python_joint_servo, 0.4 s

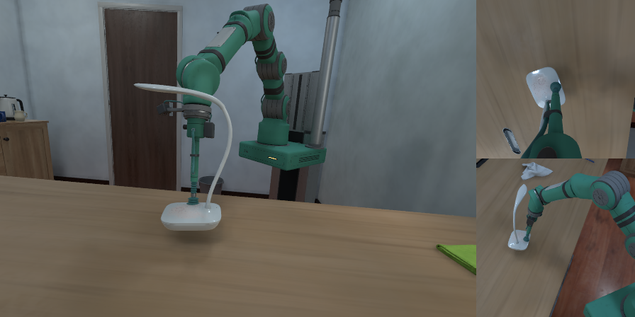R joints -21 34 13 84 -2 46 -134, 654 260 73, 12 16 -98, -69 -69 -20, 0. Torso joints 527. Camera 911 694 304, -66 -72 -22, -75 66 7
arm.servo_j([-0.358, 0.598, 0.234, 1.463, -0.026, 0.798, -2.342])
arm.gripper.move(0.000)
torso.move(0.527)

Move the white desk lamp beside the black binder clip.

arm.servo_j([-0.232, 0.512, 0.292, 1.575, 0.004, 0.698, -2.278])
